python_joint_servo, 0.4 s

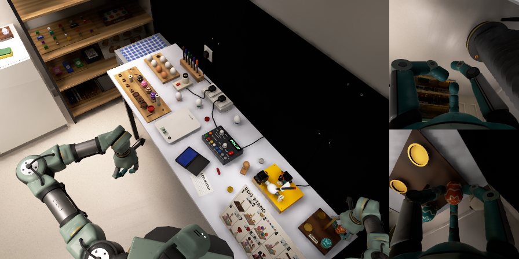R joints 79 72 -108 67 -102 74 -92, 421 -616 61, 0 0 -100, -43 -90 0, 34, tips 0 -26 146, 23 12 146, -20 11 146. L joints 103 61 -97 119 -118 110 -68, 419 300 267, 0 0 -100, -1 -100 0, 10, tips 0 0 147, 16 -10 109, -16 -10 108. Torso joints 392. Base. Camera -96 -76 1362, 57 12 -81, 20 -98 0
right.servo_j([1.386, 1.265, -1.887, 1.175, -1.784, 1.286, -1.602])
right.gripper.move(0.034)
right.move_thumb(0.000, -0.026, 0.146)
right.move_index(0.023, 0.012, 0.146)
right.move_middle(-0.020, 0.011, 0.146)
left.servo_j([1.792, 1.058, -1.692, 2.072, -2.064, 1.919, -1.189])
left.gripper.move(0.010)
left.move_thumb(0.000, 0.000, 0.147)
left.move_index(0.016, -0.010, 0.109)
left.move_middle(-0.016, -0.010, 0.108)
torso.move(0.392)
base.move(0.000, 0.000, 0.000)

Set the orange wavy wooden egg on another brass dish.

right.servo_j([1.368, 1.259, -1.885, 1.167, -1.773, 1.268, -1.599])
right.gripper.move(0.018)
right.move_thumb(0.000, -0.019, 0.143)
right.move_index(0.016, 0.005, 0.143)
right.move_middle(-0.017, 0.009, 0.145)
left.move_index(0.016, -0.010, 0.108)
left.move_middle(-0.017, -0.010, 0.108)
